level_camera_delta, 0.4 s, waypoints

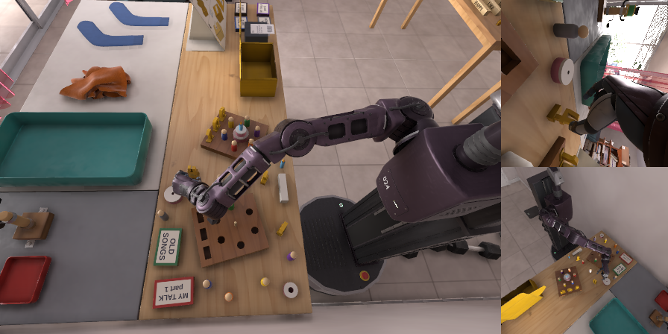R -170 698 326, 0 64 77, -100 0 0, 32, tips 13 9 104, 13 70 105, 6 37 62, -9 34 56, -18 33 50. Camera 775, 4 88 47, 100 -4 0

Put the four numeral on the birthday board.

R501531535499499500499t500500500i500500500m500500500r500500500l500500500
